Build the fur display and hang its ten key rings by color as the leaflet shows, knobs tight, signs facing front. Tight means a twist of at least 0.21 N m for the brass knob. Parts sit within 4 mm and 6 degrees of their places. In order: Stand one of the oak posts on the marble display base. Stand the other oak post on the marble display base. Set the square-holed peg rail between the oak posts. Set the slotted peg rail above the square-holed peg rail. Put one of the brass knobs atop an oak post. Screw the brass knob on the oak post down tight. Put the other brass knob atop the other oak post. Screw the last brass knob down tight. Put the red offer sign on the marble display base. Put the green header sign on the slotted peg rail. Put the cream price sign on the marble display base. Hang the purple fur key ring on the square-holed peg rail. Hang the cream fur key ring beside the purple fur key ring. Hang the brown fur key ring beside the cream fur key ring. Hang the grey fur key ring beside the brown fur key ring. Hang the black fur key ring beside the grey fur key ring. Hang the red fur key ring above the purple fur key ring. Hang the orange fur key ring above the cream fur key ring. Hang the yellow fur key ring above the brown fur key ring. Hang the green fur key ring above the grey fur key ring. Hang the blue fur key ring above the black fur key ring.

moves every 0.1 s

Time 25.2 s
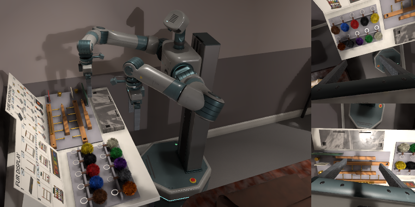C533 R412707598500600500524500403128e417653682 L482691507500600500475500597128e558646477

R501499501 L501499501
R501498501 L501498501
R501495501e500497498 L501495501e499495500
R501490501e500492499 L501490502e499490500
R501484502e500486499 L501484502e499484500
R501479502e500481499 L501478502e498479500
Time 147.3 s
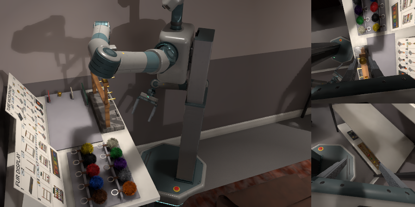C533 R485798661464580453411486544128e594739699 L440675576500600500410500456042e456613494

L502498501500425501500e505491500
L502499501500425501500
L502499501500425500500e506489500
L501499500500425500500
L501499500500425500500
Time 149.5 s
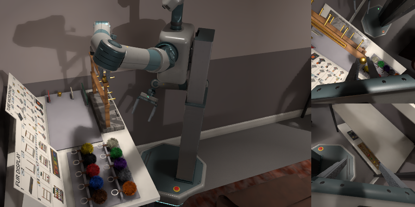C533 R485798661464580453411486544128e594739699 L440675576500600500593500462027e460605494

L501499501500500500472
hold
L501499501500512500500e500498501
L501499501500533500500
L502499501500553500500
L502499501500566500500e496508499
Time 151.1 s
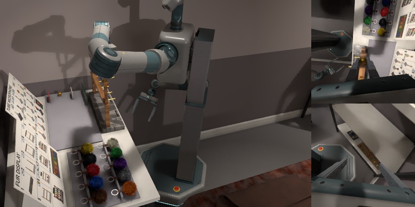C533 R485798661464580453411486544128e594739699 L440675576500600500413500450027e456613494

L502500501500573500500e497505500
L501500501500573500500
L501500501500574500500
L501500501500574500500e496508500
L501500500500573500500
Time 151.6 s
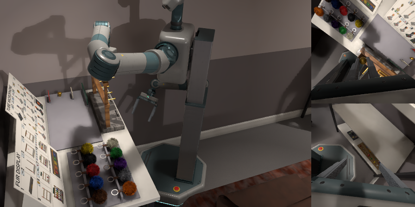C533 R485798661464580453411486544128e594739699 L440675576500600500411500546027e454615494

L501500500500573500500
L501500501500573500500e497506500
L501500501500573500500
L501500501500574500500
L501500501500574500500e496508501
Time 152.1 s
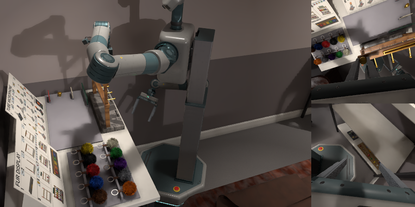C533 R485798661464580453411486544128e594739699 L440675576500600500490500599027e453618494

L501500502500574500500
L501500502500575500500e496506501
L502500501500566500500
L502499501500551500500
L502499501500534500500
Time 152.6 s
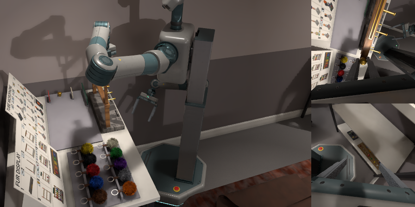C533 R485798661464580453411486544128e594739699 L440675576500600500573500569028e452621494

L501499501500520500500
hold
L501499501500505501500
L502499501500503501500
hold
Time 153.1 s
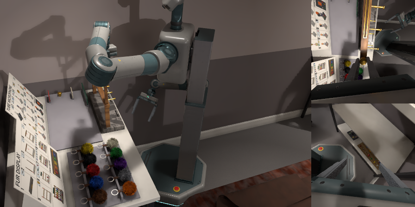C533 R485798661464580453411486544128e594739699 L440675576500600500583500555027e451622494

hold
hold
L501499500500501500511
hold
hold
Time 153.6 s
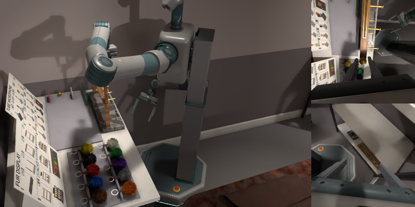C533 R485798661464580453411486544128e594739699 L440675576500600500584500555038e451622494

hold
L501495501
L502486501
L501472502500498500500e501485504
L501457504500495501500e500478507
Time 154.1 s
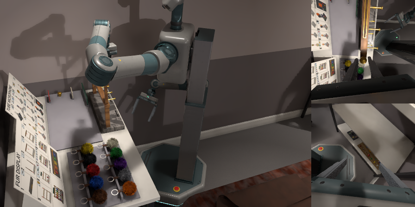C533 R485798661464580453411486544128e594739699 L440672576500600500584500555038e452620494

L498449513500488501500e495468516
L494449527500480502500e486461528
L488458544500471502500e476456541
L481469560500464502500e469453554
L472480567501458502500e468456560
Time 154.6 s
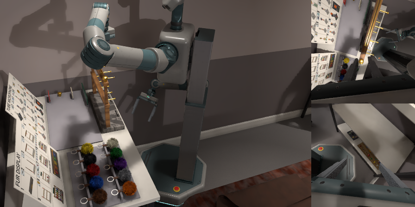C533 R485798661464580453411486544128e594739699 L436654587498600500565501576038e445605506

L463489566501455502500e470463560
L456495559502453503500e475471556
L450499552502452503500e478478551
L447502546503452503500e481484547
L445503541503452504500e482488544
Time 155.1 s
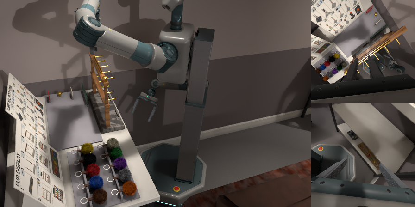C533 R485798661464580453411486544128e594739699 L419652610496600499507501600038e435593528

L445505537503452504500e484490542
L445507535503452504500e485492541
L446510533504452504500e486495540
L447514532504452505500e486498539
L449519531505452505500e486501538
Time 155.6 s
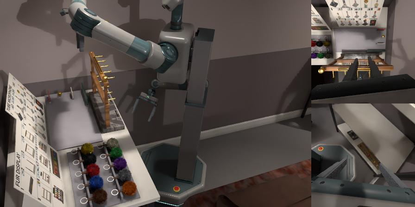C533 R485798661464580453411486544128e594739699 L397655624493600499445497583038e428590544

L451524530505452506500
L453529529506452506500
L456534528507452506500
L459538527508453506500
L462542526508453506500e487514533
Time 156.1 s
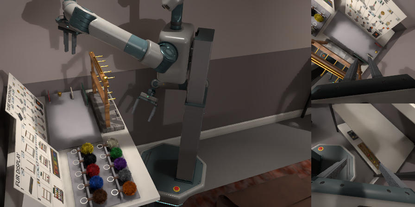C533 R485798661464580453411486544128e594739699 L378666635487599499406488532038e422593559

L464545526509453506500
L466548525510453507500
L468550525511453507500
L470554524512454507500
L472556523513454507500
